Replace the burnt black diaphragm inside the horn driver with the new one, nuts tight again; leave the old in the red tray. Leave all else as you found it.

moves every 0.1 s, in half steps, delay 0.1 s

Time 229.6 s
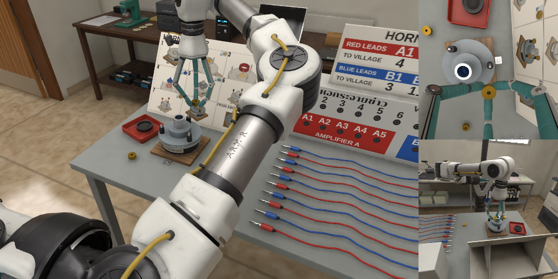C538 R489606432500600499588500548019t500486699i513508699m484509699e532551357

R471552518
R488536505
hold
hold
hold
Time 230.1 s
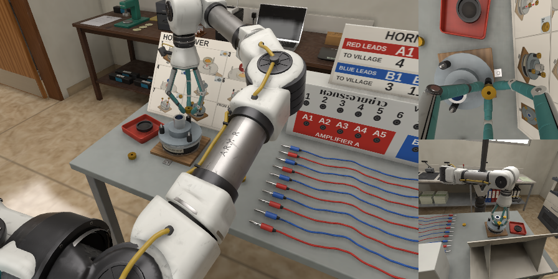C538 R485613435500600500588500548019t500486699i513508699m484509699e531555359

R496500500
R493502500t500510497m516491493
R493504500
R494504499
R497506498
R497508498
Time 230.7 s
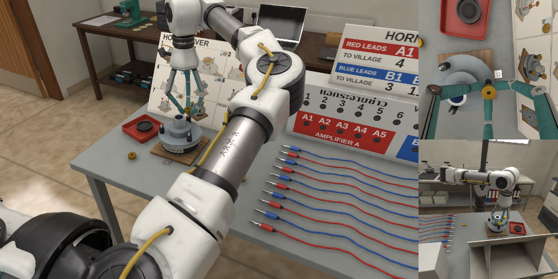C538 R485614435500600500588500548019t500486699i513508699m484509699e531555360

R498512499
R498514499500506500500
R498510499500546500500
R498504499500590500500
R498500499501626498500e496490500
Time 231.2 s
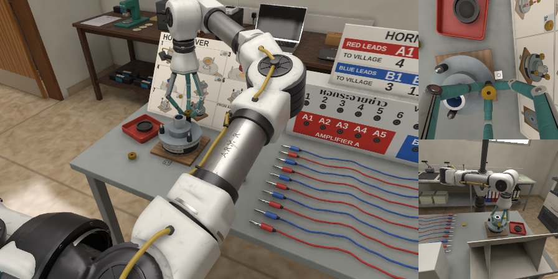C538 R485617435500600500594500535019t500486699i513508699m484509699e531556360

R498498499501630498500t500509497m517491494
R497498501501594498500
R498498499500550500500m516491494
Ri484494494
hold
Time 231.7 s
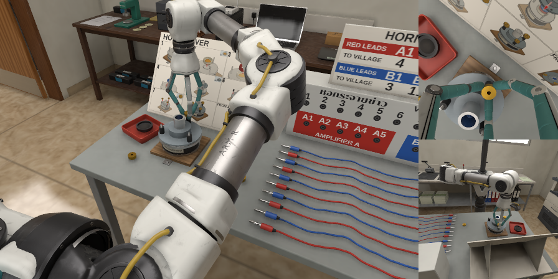C538 R485617435500600500594500467019t500486699i513508699m485510699e531554359

hold
Rt500507498i488495496m512493496
Rt500502500i496498499m504498499
Rt500499500i501500500m499500500
Rt500499500i501501500m499501500
Rt500498500i501501500m499501500
Rt500498500i502501500m498501500
Rt500497500i502501500m498501500
Rt500497500i503502500m498501500
Rt500497500m499500500
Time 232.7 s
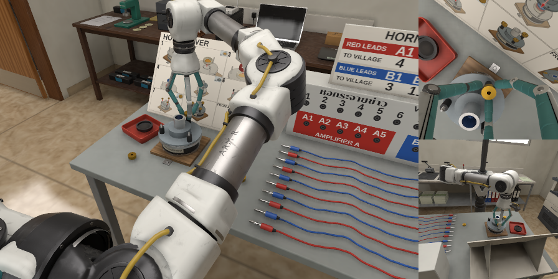C538 R485617435500600500594500467029t500480699i518511699m481512699e531554359

Rm500499500
R498496499t500498500
R499486497
R499476495
R499468495
R498466496
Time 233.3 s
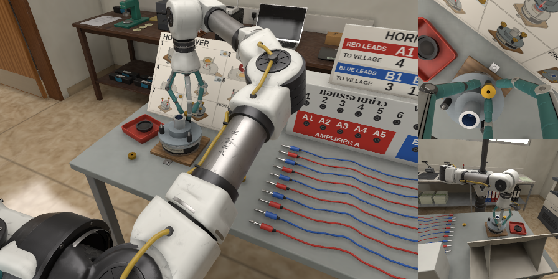C538 R485615435500600500594500467031t500478699i519511699m481511699e531553359

hold
R497486498
hold
hold
hold
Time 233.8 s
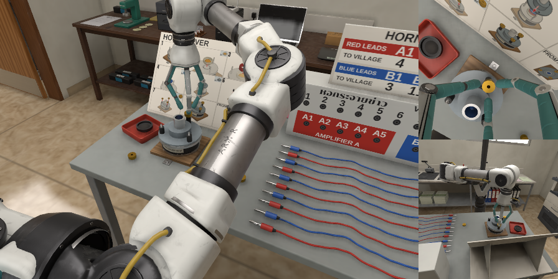C538 R485612435500600500594500467031t500478699i519511699m481511699e530552359

R498500499500460500500t500502500i498498500m501499500
R498500499500420500500t500508500i496497500m506496500
R498500499500390500500t500504500m503498500e501514505
R498500499500382500500t500504500i496498500m504498500
R497498498500380500500t500504500i496498500m504498500
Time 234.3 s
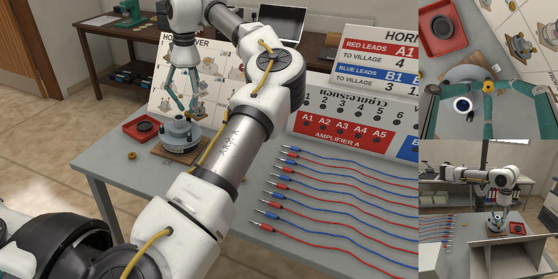C538 R485612435500600500598500520021t500483699i515508699m485508699e530553359

R497500498500380500500t500504500
R498500499500380500500t500501500m501500500
R497500498500380500500t500501500i498499500m501500500
R497500498500380500500i499500500e503514502
R497500498500380500500
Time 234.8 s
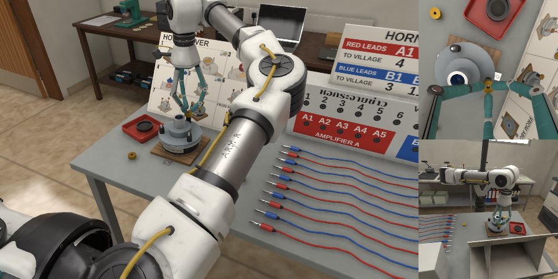C538 R485613435500600500546500589013t500488699i511506699m489507699e531556360

R498500499500380500500
R497500498500386500500t500499500
R497506498500420500500
R498512499500466500500
R498510499500534500500
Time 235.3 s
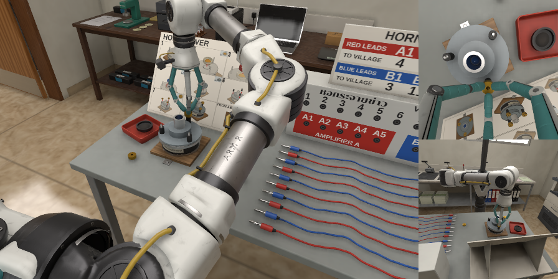C538 R485614435500600500479500598013t500487699i510506699m489507699e532559360

R498506499500590500500e498494499
R498506499498626499500
R498506499498638499500m499498501
R498506499498642499500
R499506497500644500500i501503501
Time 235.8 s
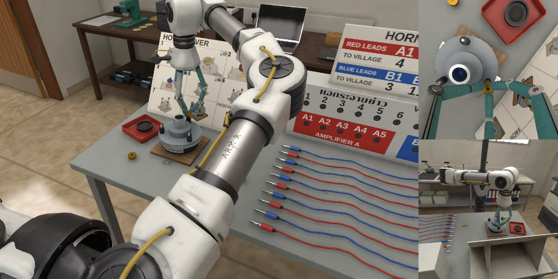C538 R485614435500600500556500583013t500487699i511505699m490508699e531556360

R498506496500644500500m498497501
R498506496500644500500e499490497
R497506498500642500500
R497506498500642500500i500503502m497497502
R497506498500642500500
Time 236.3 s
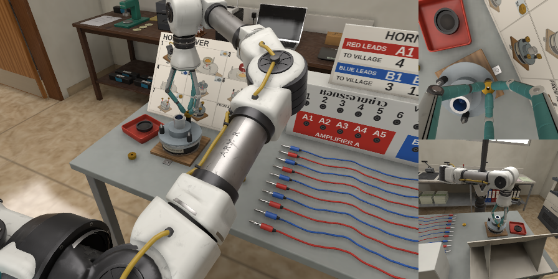C538 R485614435500600501600500494013t500487699i511506699m490507699e531553359

R497506498500644500500m496496502
R497508498500644500500e496490500
R496508500500644500500e495488497
R496508500499642502500e495486497
R496508500499642502500m495498501
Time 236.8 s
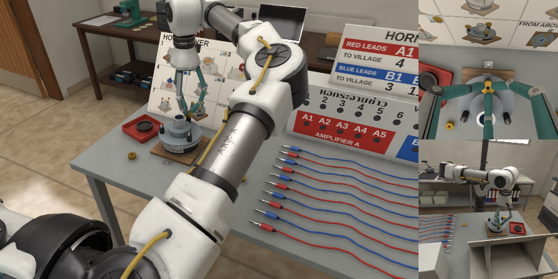C538 R485614435500600500535500406012t500487699i511506700m490506700e530550358

R497508501500644500500
R497508501500644500500
R496508500500644500500
R496508500500642500500i501503500m495499501
R497508501500642500500m496500501e491482495
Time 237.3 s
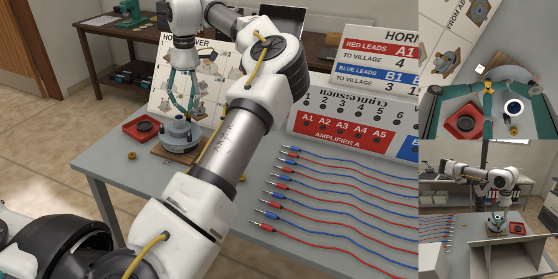C538 R485614435500600500445500417012t500487699i511506699m489505699e529547357

R497508501500644500500
R498506499500644500500i500503501m496501502
R498506499500644500500
R500506500500644500500i500499500m495502502
R500506500500644500500i500498500
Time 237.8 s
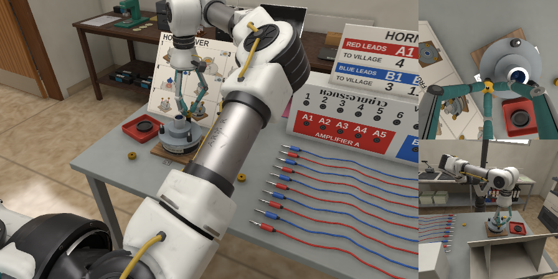C538 R485614435500600500400500506013t500487699i512509700m490505699e527542355

R499506497500642500500e485480498
R500506500500634500500t500501500i499498499
R499506497498596499500i500499500m494501503
R501506498498554499500i500499500m494501503
hold
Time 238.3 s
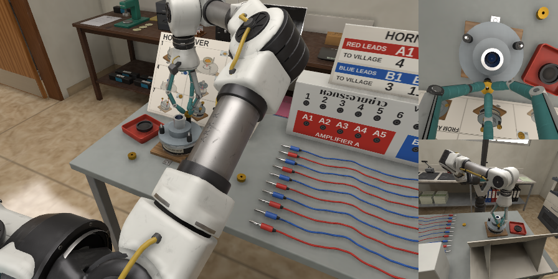C538 R485614435500600500436500577013t500487699i511506700m489507699e524537354

hold
hold
R499498497m493500503
R499492497500494500500
R498492499500454500500
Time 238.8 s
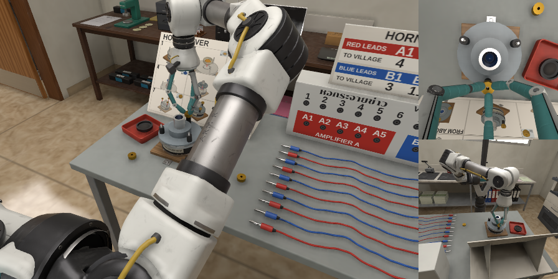C538 R485614435500600500437500578014t500487699i511506700m487506701e524537354

R498494499500410500500m496500501
R498496499500376500500m504500498
R498498499500364500500m505500498
R498498499500360500500m504500498
R497498498500360500500e506526513
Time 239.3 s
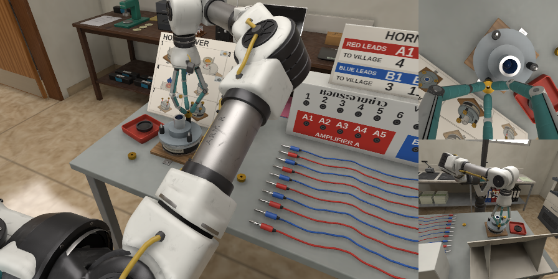C538 R485613435500600500400500507014t500487699i511506700m488507700e527542355

R497498498499360497500m501500500
R497498498501360498500
R497498498501360498500
R498498499500360500500
R498498499500360500500e505522512
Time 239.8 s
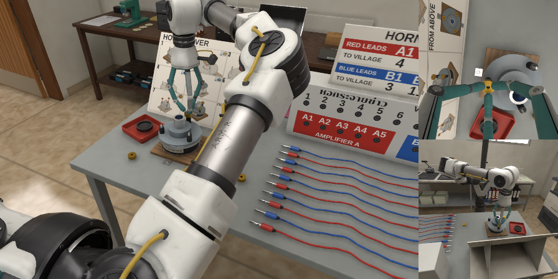C538 R485613435500600500444500417013t500487699i511506700m489507700e529546357

R498498499500360500500
R497498498500358500500
R497498498500358500500
R498498499501360498500
R498498499501360498500e503516506
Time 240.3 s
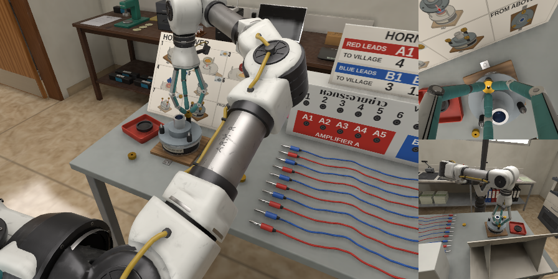C538 R485613435500600500543500410013t500487699i511506700m489507700e530550358

R497498498500360500500
R497498498500358500500
R497498498500360500500
R498498499500360500500
R497498498500360500500e500516507
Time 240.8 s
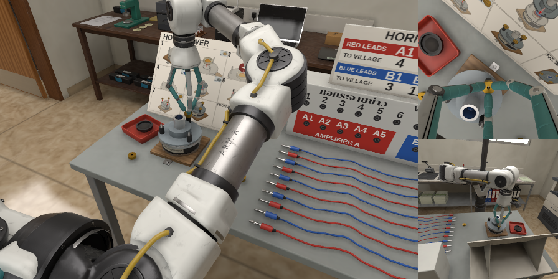C538 R485613435500600500600500503013t500487699i511506700m489507700e531553359

R497498498500360500500
R497498498501360498500
R498500499501360498500
R498500499500358500500
R498498499498358499500
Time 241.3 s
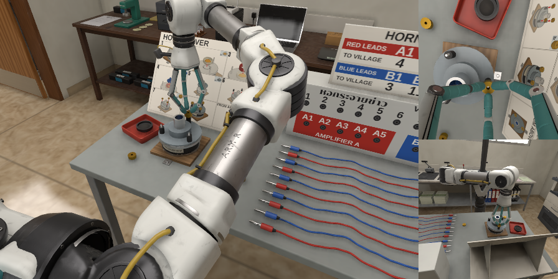C538 R485613435500600500557500582013t500487699i511506700m489507700e531556360

R498496496498360499500e500514504
R497498498500368500500
R497506498500406500500
R498512499500458500500
R498512499500530500500
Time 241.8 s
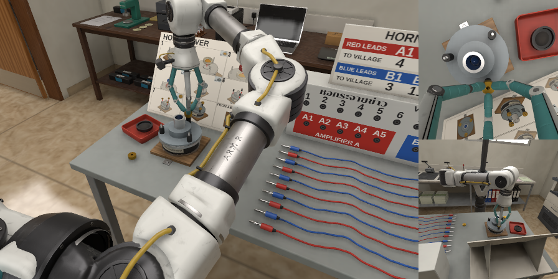C538 R485614435500600500480500598013t500487699i512506700m489506699e532559360

R497506498500588500500
R497506498500626500500e498492499
R497506498498640499500
R497506498500642500500m498497501
R497506498499642502500
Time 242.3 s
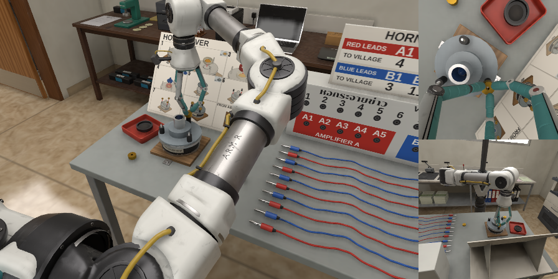C538 R485614435501600500556499583013t500487699i512506700m491509699e531556360

R497506498499642502500m497496501
R497506498499644502500m497495502e499494497
R497506498500644500500m496495502
R495506497500644500500m496495502
R495506497500642500500
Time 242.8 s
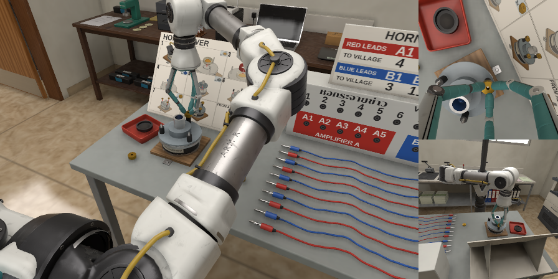C538 R486614435500600500599500483012t500487699i512506700m491507699e531554359

R496506500500642500500m495495502e497490498
R496506500500642500500
R496506500500644500500m494496502
R496506500502644501500
R496506500501644498500
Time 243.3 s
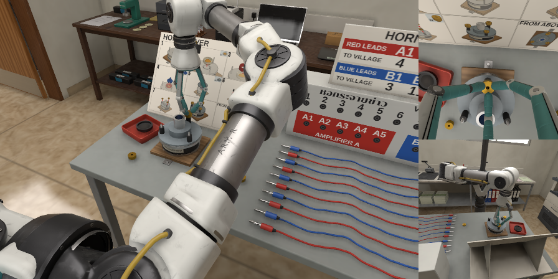C538 R485614435500600500544500410012t500487699i512506700m490506699e530551358

R496506502501644498500m494497502e493484496
R496506502501644498500
R497506501500644500500
R497506501500642500500m493498502
R499506502500642500500
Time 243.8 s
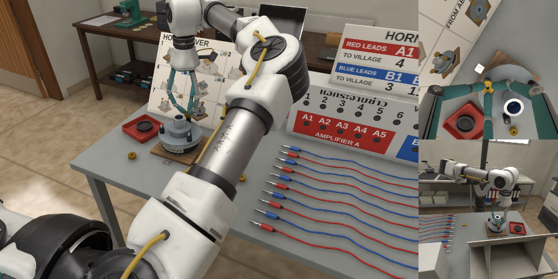C538 R485614435500600500445500417012t500487699i512506700m490505699e529547357

R499506502501644498500m493499502e491482495
R500506500501644498500
R500506500501644498500m492500503
R500506500500644500500
R500506500500644500500
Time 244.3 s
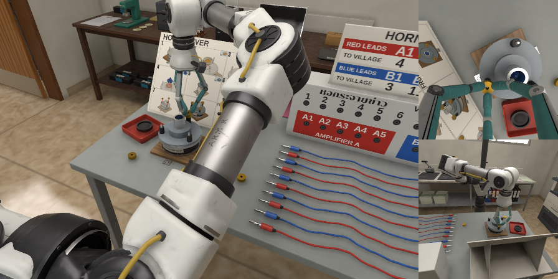C538 R485614435500600501400500506013t500487699i512506700m489505699e527542355

R500506500500644500500m493501503e487480495
R500506500498636499500
R501506498498596499500
R501506498498552499500m494501502
R501506498500518500500m494502502
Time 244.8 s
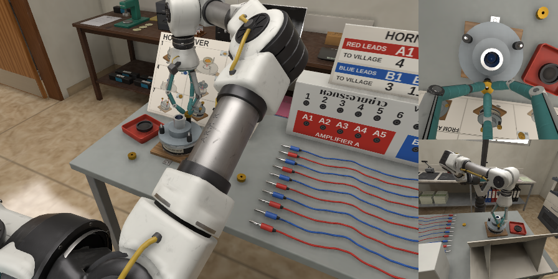C538 R485614435500600500436500577013t500487699i512506700m488505699e524538354

hold
hold
R501500498
R501494498498494499500
R501492498498456499500m494502503
R498492499500410500500m496502502
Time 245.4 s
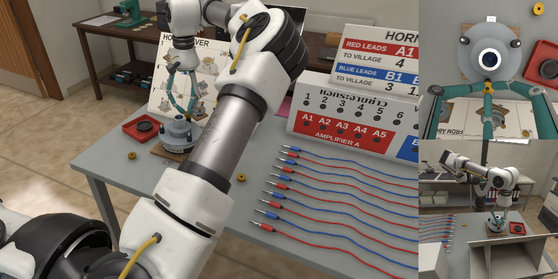C538 R485614435500600500436500577016t500487699i512506700m485507701e525538354

R497494498500376500500m504500499
R497498498500364500500m506499498
R498498499500362500500
R498500499500360500500m502499499e508524510
R498498499500360500500
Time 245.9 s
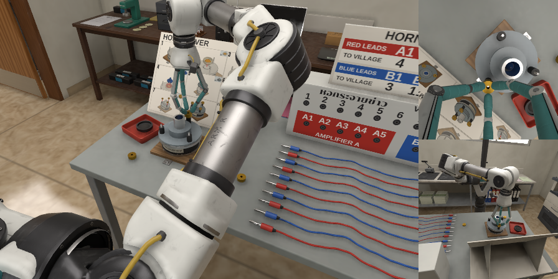C538 R485613435500600500400500497014t500487699i512506700m488507700e528543355

R497498498501360498500
R497498498501360498500
R498498499501360498500
R498498499500358500500
R498498499498358499500e502520508
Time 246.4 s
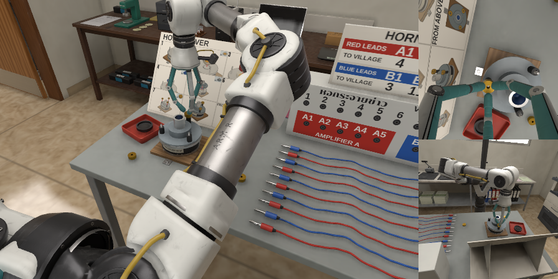C538 R485613435500600500453500412013t500487699i512506700m489506700e529548357

R497498498500360500500
R497498498501360498500
R497498498500360500500
R497498498500360500500
R498498499500360500500
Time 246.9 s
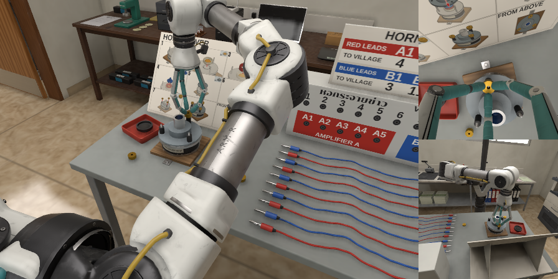C538 R485613435500600500553500415013t500487699i512506700m489506700e530551358

R498498499500360500500e500516507
R498498499501358498500
R497498498500358500500
R497500498500358500500
R498500499500360500500
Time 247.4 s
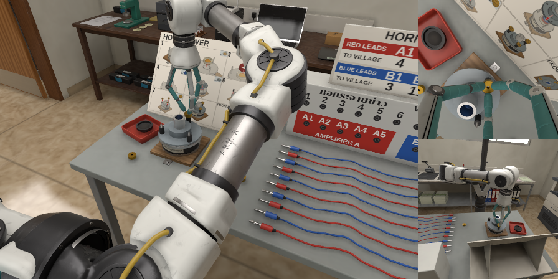C538 R485613435500600500600500503013t500487699i512506700m489506700e531554359

R498498499500360500500
R495496497500360500500e501510503
R497498498500360500500
R498500499500360500500
R498496499501360498500
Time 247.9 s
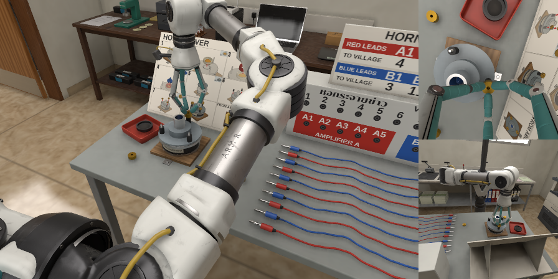C538 R485614435500600500548500588013t500487699i512506700m489506700e532557360

R497498498501368498500
R497504498500406500500
R497512498498458499500
R498510499500530500500
R498506499500588500500
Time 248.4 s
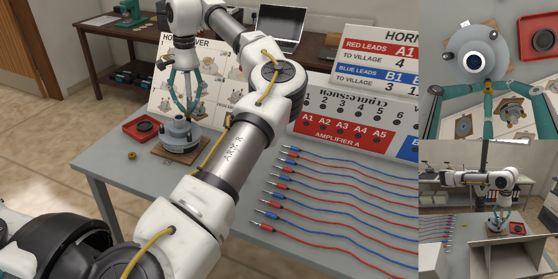C538 R485614435500600500480500598013t500487699i512506700m489506699e532559361

R498506499500626500500i499501500e498494499
R498504499500638500500
R498504499500642500500
R498504499500642500500
R498504499500644500500
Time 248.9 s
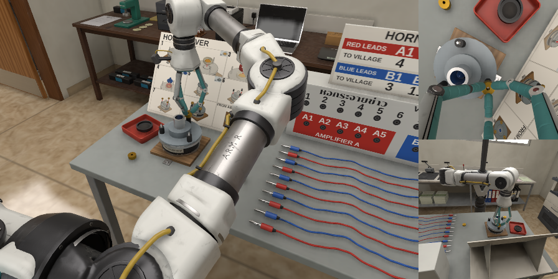C538 R485614435500600501564499577013t500488699i512506699m489507699e532557360

R497504498500644500500t500499500i498502500e497488498
R497504498500644500500t500499501m500498500
R497504498500642500500
R497504498500642500500
R497504498500642500500
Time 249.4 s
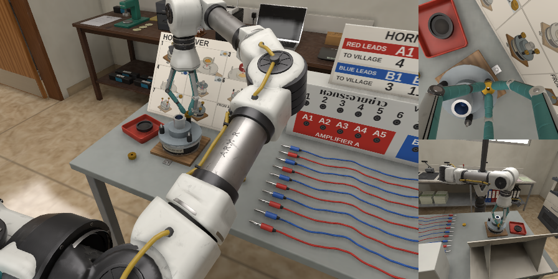C538 R485614435500600500599500483013t500488700i512506699m489507699e531554359

R497504498500644500500
R497504498500644500500m500497500e496486495
R497504498500644500500t500499500
R497504498500642500500i497502500
R497504498500642500500t500499500
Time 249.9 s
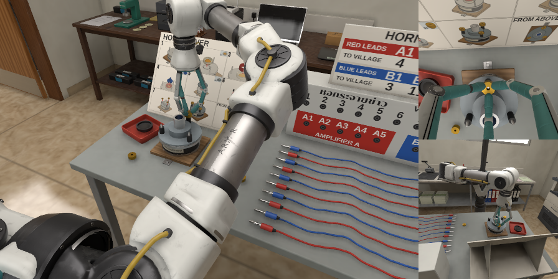C538 R485615435500600500535500406013t500487700i512506699m489507699e530550358

R497504498500644500500
R496504500500644500500m500497500
R496504500500644500500e492486498
R497504501500642500500
R497504501500642500500
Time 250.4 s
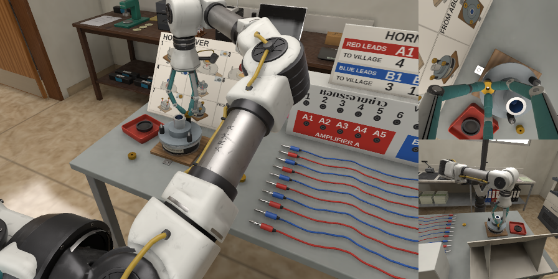C538 R485615435500600500436500423013t500487700i511506699m489506699e529546357

R497504501500644500500
R497504501500644500500e492482493
R498504499500644500500m500498501
R498504499500642500500
R498506499500642500500
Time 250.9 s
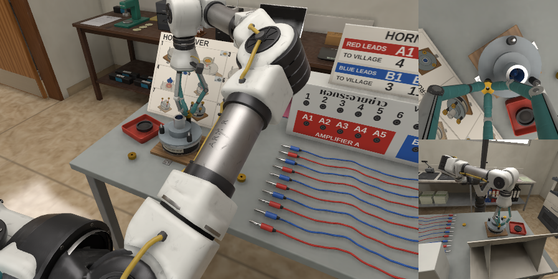C538 R485615435500600500401500516013t500486700i511507699m489506700e527542355

R498506499500636500500t500501500
R499506497500598500500i501499500
Ri501498500m500499500
Rt500501500i502498500
hold
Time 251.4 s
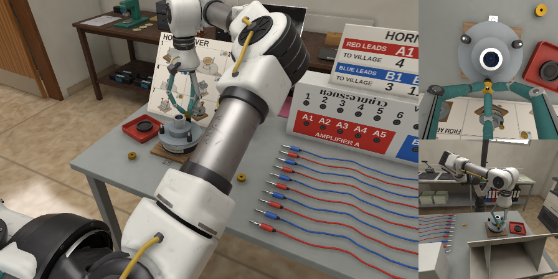C538 R485615435500600501437499578013t500487700i510508700m489506700e525539354

hold
R498498499t500501500i501499500
R498492499498494499500
R498490499498456499500
R499492497500412500500e505514508
R498494496500376500500m500501500
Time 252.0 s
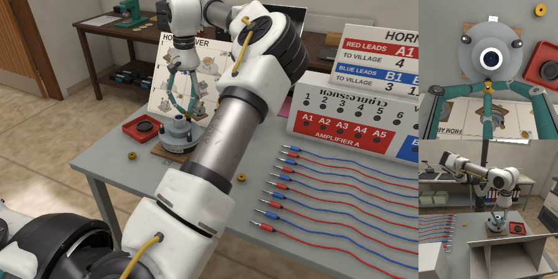C538 R485614435500600500428500569012t500488700i511506700m489505700e525540355

R498498499500364500500t500499500
R497498498500360500500
R498500499500360500500
R498498499500360500500
R497498498501360498500e507522511
